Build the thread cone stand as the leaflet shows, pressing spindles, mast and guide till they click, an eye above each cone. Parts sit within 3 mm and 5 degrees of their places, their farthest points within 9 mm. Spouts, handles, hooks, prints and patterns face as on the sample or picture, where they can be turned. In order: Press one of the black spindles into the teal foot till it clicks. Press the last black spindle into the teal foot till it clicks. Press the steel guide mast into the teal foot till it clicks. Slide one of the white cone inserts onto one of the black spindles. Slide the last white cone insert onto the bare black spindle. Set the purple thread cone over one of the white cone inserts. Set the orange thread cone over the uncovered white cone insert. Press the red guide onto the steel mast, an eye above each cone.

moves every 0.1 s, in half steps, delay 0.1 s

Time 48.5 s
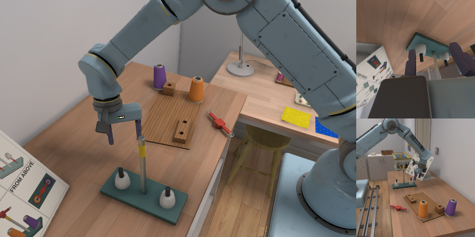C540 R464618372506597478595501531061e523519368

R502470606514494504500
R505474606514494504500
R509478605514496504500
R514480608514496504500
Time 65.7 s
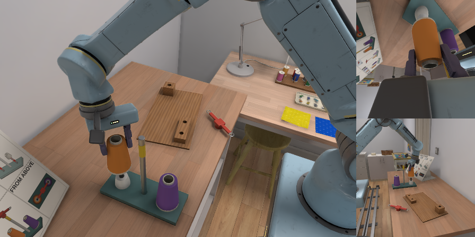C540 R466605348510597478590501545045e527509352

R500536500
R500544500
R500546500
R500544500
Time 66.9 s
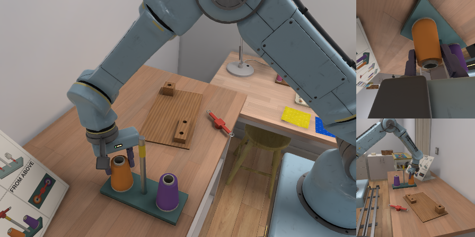C540 R466623348510597478589501545045e520518354

hold
hold
hold
hold
R496482498
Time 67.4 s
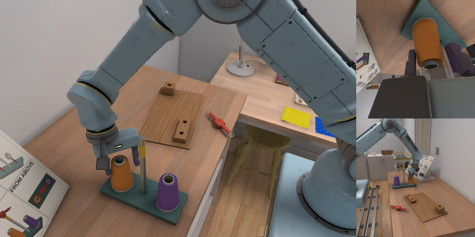C540 R466623348510597478589501545059e519518354

R488464501
R479448519
R479442542
R503450562500498500500
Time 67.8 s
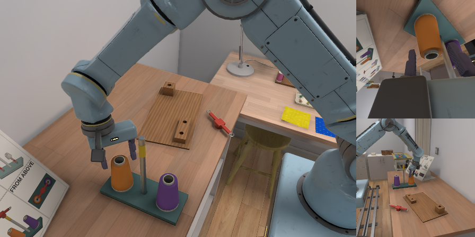C540 R463616349510597478589501545058e521516354

R531462572498498501485
R558482574497498500500
R577496572
R586506567500498500500e549472540
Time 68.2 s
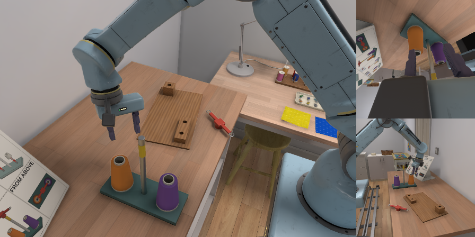C540 R469608364510597478589501546045e528510361

R588510563500498500500e548476538
R590516562e543480535
R590518562499498498500e540482535
R590520562e539488536
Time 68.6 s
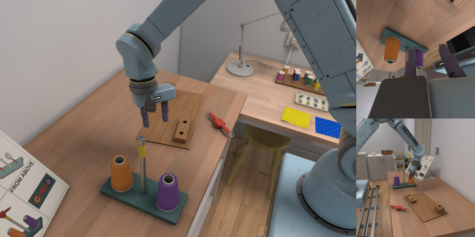C540 R488610378510597478588501547043e538505369

R587522561502498499500e536492536
R586526560502498499500
R587530561
R583532560499498498500
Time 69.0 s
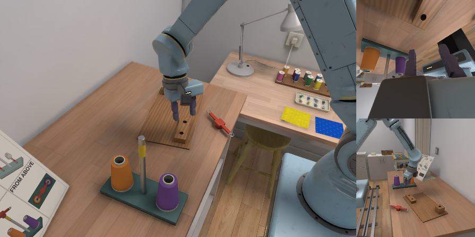C540 R508615392511597478588501548043e547503377

R583536557
R583542554500498500500
R580546549500498500500
R564540536
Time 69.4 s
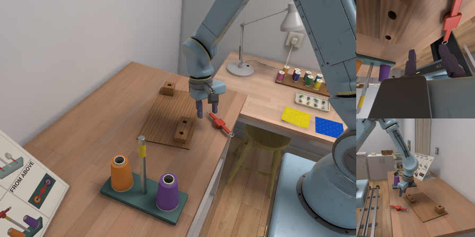C540 R526623405512597477587501549043e553505387

R545532525
R526520513
R512510506
hold
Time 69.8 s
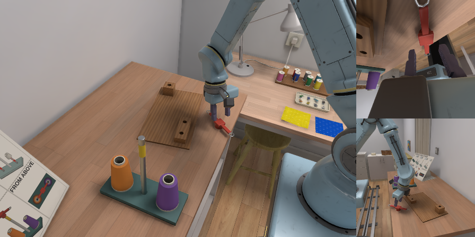C540 R537631411512597477587501550043e556509394

hold
hold
R501516502
R503530500
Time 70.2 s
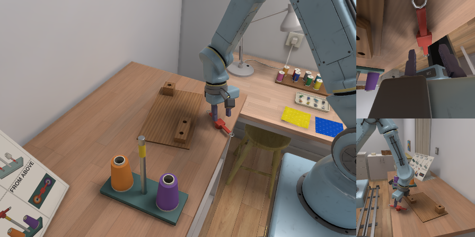C540 R537631411512597478587501550043e556509395

R504534502
R504526502
R505516503
R504508505
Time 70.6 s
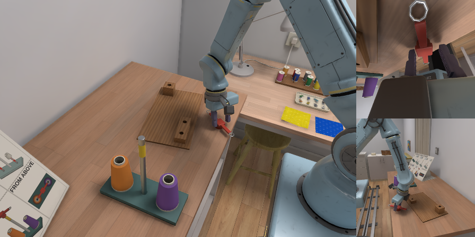C540 R538638411512597477587501550043e554514398

hold
hold
R502500499500500500460
R502500499500500500460
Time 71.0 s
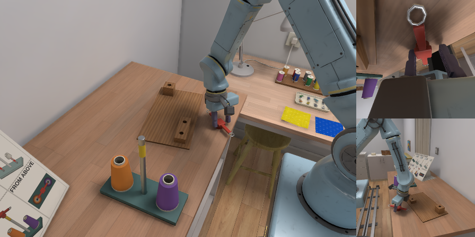C540 R539638412512597478587501550043e554514399

R500500500500500500460
R500500500500500500465
hold
hold
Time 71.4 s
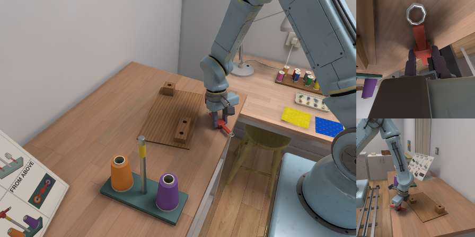C540 R539638412512597478587501550029e554514399

hold
hold
R499482498500498500500
R493462495500496500500
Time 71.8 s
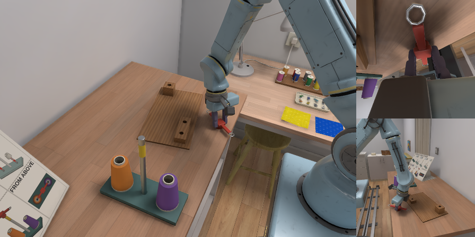C540 R539638411512597477587501550028e554514399

R481444482500490500500
R465434469500486500500
R455426456500484500500
R453428450500482500500
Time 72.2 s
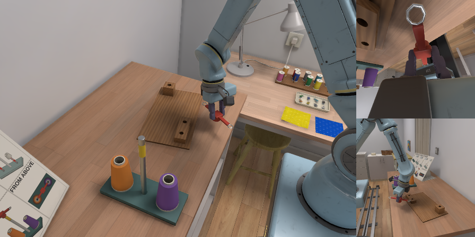C540 R533625407514597479582501557028e555506391

R448430444500480500500
R449436441499482498500
R449438438499482498500
R449438436500482500500
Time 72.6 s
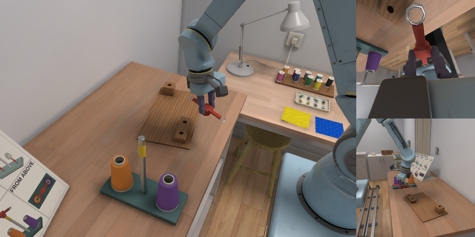C540 R522610394517597481574500568028e555498377

R450442433498482501500
R451446432498482501500
R447446433500480500500
R444448429500480500500
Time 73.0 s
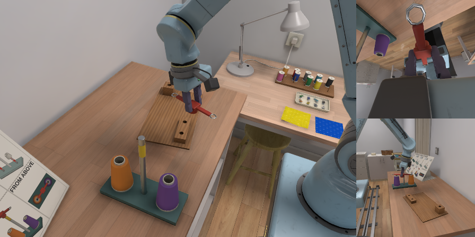C540 R511597379519597484563501577028e556492366

R443452431500482500500
R441458429500482500500
R442464423500480500500
R445472421498482501500
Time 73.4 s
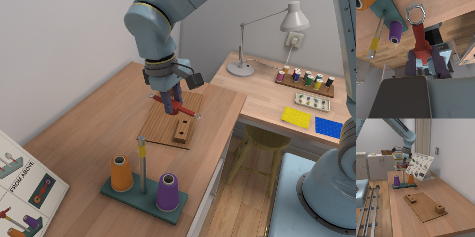C540 R499587364522597487552500586028e554491358

R450478417498484501500
R453482418500486500500e471512482
R464488434500488500500e474512487
R475492456500492500500
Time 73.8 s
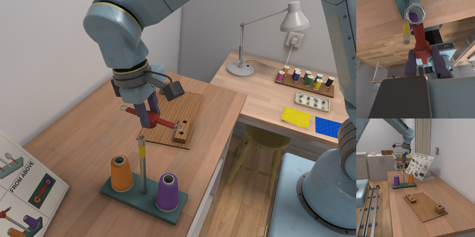C540 R488582346523597490541500591028e548493352

R486496476
R492498486498498501500
hold
hold
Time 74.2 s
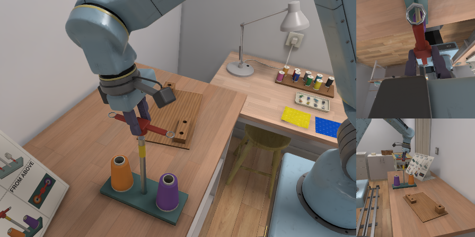C540 R485581341523597490538501593028e545494350

hold
R502506499
R500514497
R500518497
R500516500
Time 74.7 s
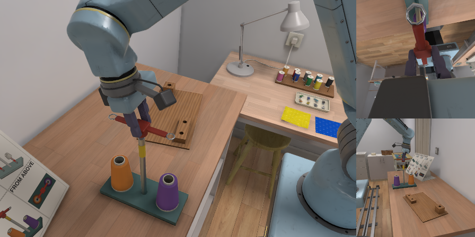C540 R485583341523597490538501592028e545495350

R500514500
R500512500
R500510500
R500512500
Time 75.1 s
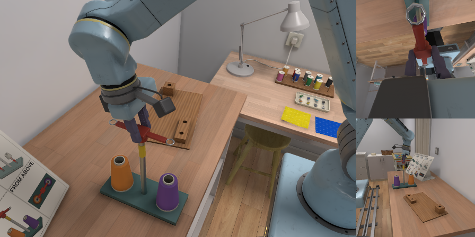C540 R485586341523597490538501592028e543495351

R500516500
R500514500
R500506500500500500500
hold
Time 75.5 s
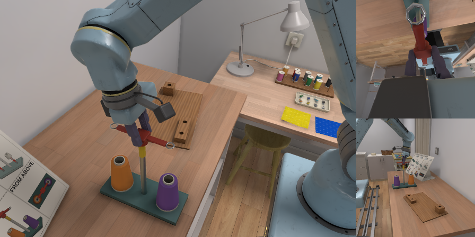C540 R485589341523597490538501592028e542496351

hold
R500510500
R502518499
R502524499
R502530499
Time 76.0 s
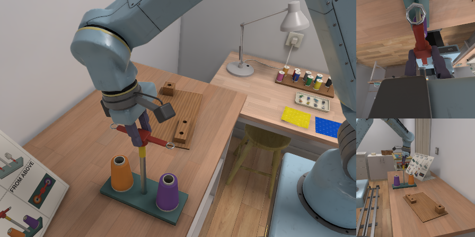C540 R485589341523597490538500592028e542496351

R502532499
hold
hold
hold
R502518499
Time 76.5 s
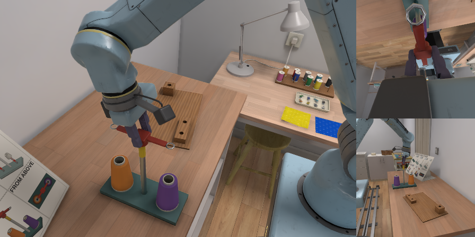C540 R485589341523597491538500592028e542496351

R502508499
R499502498
R499498498
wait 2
R499498498497500500513
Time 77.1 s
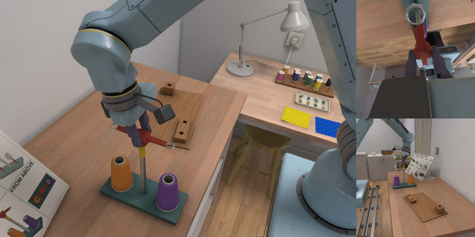C540 R485589341523597491538500592028e542496351

hold
R500498500
hold
hold
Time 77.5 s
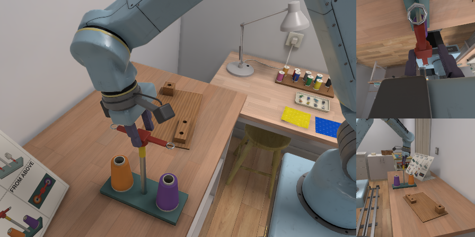C540 R485589341523597490538501592042e542496351

hold
R498486497
R498466494
R505446493
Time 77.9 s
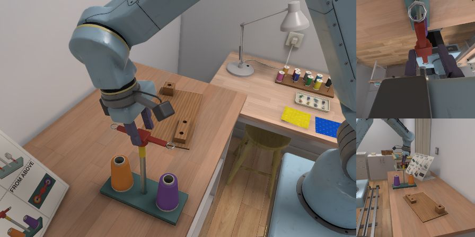C540 R485587340523597489538501592042e543496351

R518432496
R536438500
R551452503500500500518
R548472503
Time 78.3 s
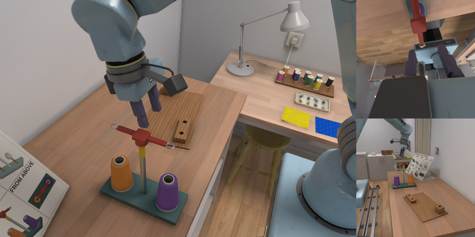C540 R491574340523597490538501592042e551491348

R537490501
R521500501
R511502501
R503502500
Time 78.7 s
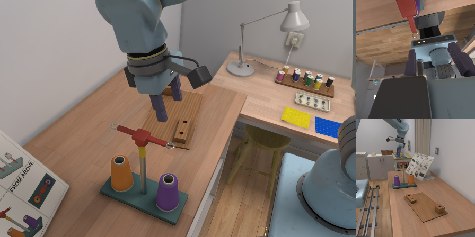C540 R498571340523597490538501592060e559487347

hold
hold
hold
hold
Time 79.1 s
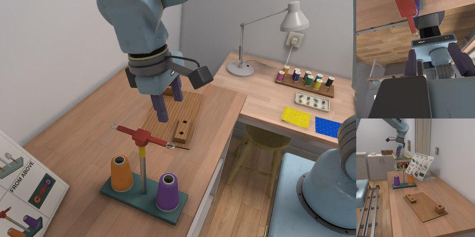C540 R498571340523597490538501592060e559487347

hold
hold
hold
hold
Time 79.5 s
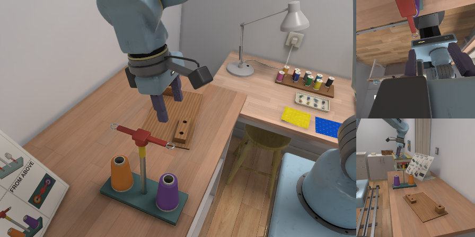C540 R498571340523597490538501592060e559487347

done
